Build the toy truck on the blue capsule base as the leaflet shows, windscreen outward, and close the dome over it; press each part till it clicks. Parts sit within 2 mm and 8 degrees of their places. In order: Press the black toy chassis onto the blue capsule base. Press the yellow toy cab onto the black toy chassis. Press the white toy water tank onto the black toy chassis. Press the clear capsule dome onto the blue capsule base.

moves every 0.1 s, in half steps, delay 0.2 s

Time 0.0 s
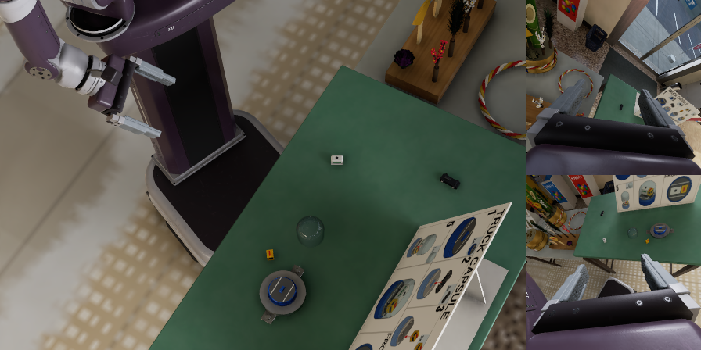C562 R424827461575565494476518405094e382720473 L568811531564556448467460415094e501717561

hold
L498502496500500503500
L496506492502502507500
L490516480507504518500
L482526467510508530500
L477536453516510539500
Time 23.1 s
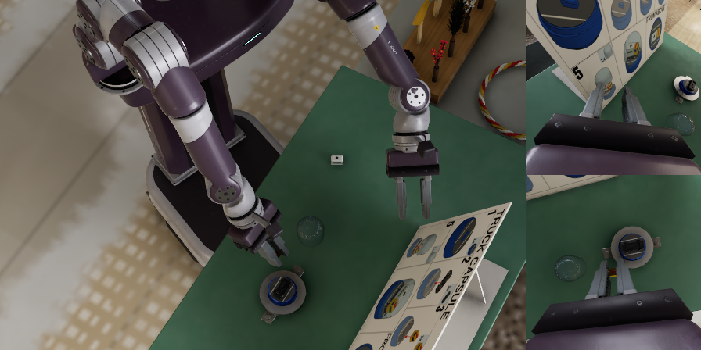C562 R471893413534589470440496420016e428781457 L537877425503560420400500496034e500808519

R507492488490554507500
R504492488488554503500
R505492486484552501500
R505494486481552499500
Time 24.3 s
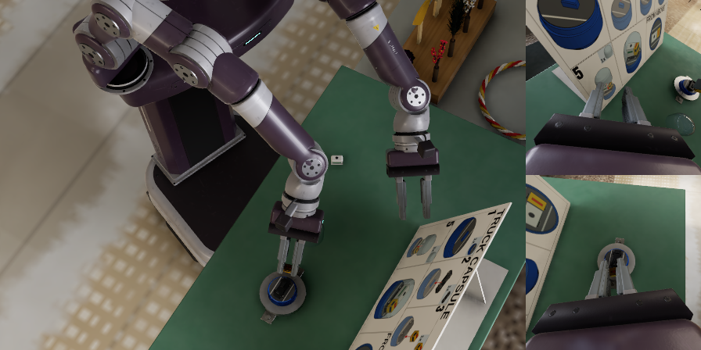C562 R474889404476575438404493528016e443801470 L537877425503560420400500496034e500808519

R500496497488524496500
R498496499492514497500
hold
R499498502500502500500
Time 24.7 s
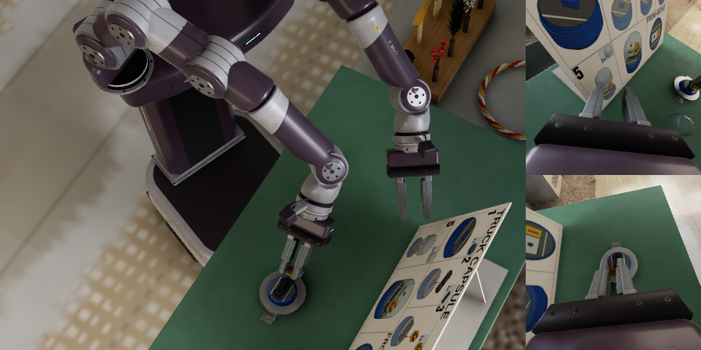C562 R475889403464569437413500550016e448808469 L538877425503560420400500496034e500808519

hold
hold
R494500495
R487502488
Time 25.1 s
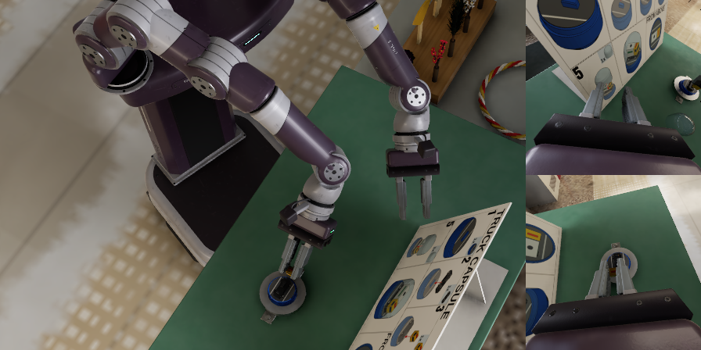C562 R475888403462569438414500552016e449808469 L537877425503560420400500496034e500808519

R478506476
R473508470
R474508471
R478508476
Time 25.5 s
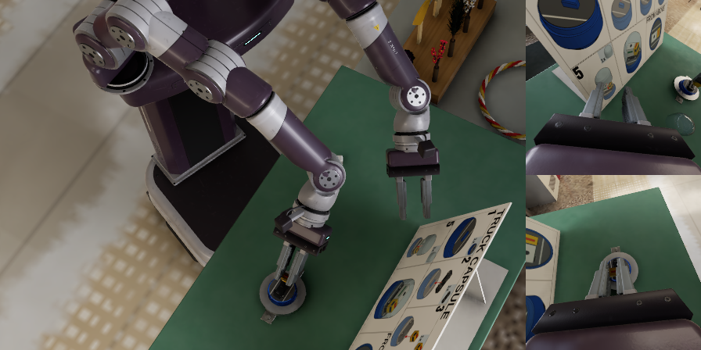C562 R472890399462569438415500552016e448809467 L537877425503560420400500496034e500808519

R485510486
R491510496
R496506499
hold
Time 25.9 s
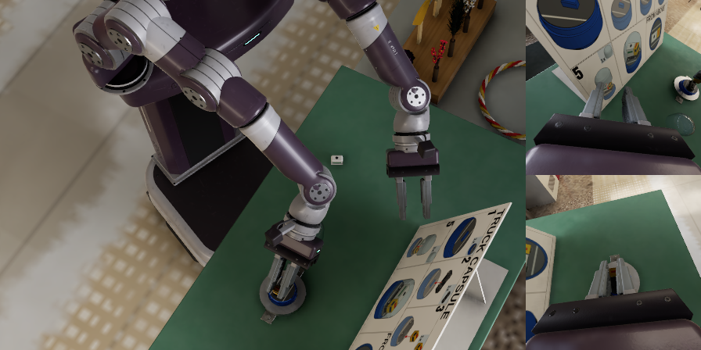C562 R468892394462569438415500552016e446810464 L537877425503560420400500496034e500808519

hold
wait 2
R499500504
R499502504
R499502502
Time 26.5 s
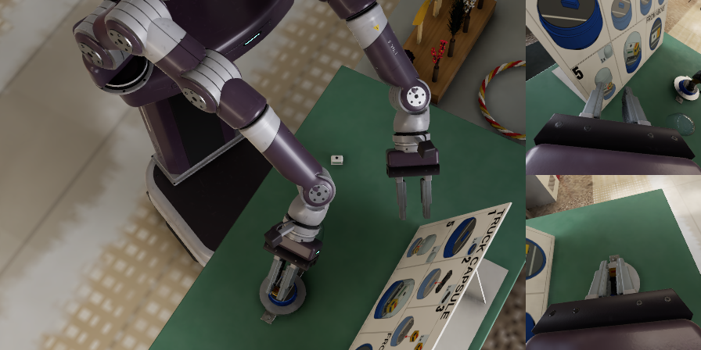C562 R468893394463569438414500552016e446811464 L537877425503560420400500496034e500808519

R500502500
R499504502
R499506502
R497510500
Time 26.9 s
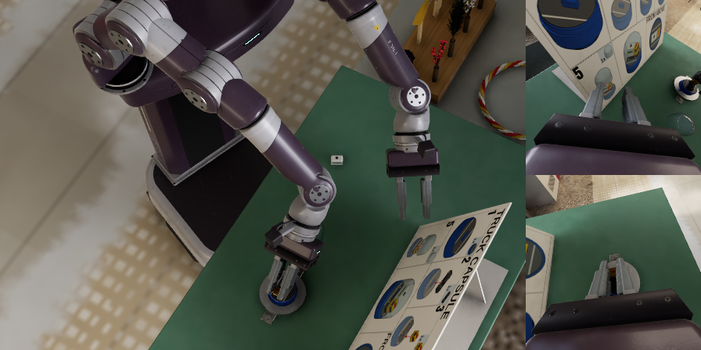C562 R468894394462569438414500552016e446811464 L537877425503560420400500496034e500808519

R496514502
R497516500
hold
hold
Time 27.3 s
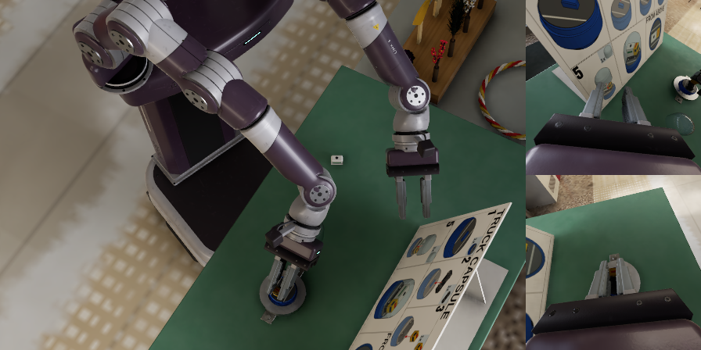C562 R468894395462568437414501552016e446812464 L537877425503559420400500496034e500808519

hold
R497508500
R497500500503500500516
hold
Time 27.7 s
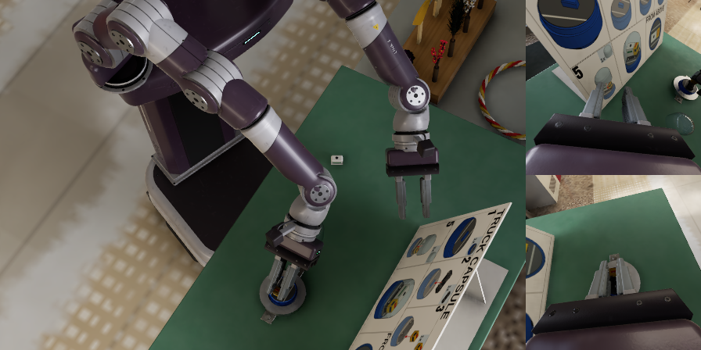C562 R468894395462568437414500552016e447813464 L537877425503559420400500496034e500808519

hold
hold
hold
hold
